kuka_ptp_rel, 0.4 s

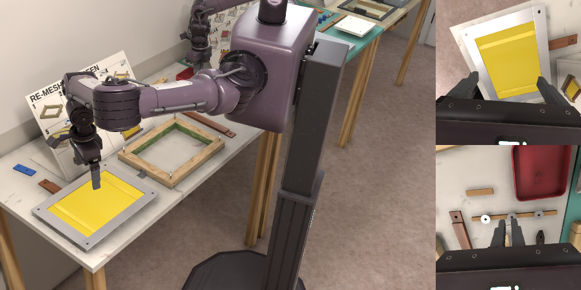R joints 93 73 -120 86 -63 3 -61, 431 -476 87, -1 0 -100, -27 -96 0, 10. L joints 110 58 -126 106 -69 4 10, 451 304 166, 0 0 -100, 81 -59 0, 110. Torso joints 825. Base. Camera -221 1226 1131, 24 -76 -61, -93 -35 7

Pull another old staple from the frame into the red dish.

R: PTP_REL {A1 -5.13, A2 -9.75, A3 -0.69, A4 -25.22, A5 2.43, A6 11.69, A7 -11.78}
R: GRIP(0.0)
L: PTP_REL {A1 0.03, A2 0.06, A3 0.00, A4 0.07, A5 -0.01, A6 -0.02, A7 0.01}
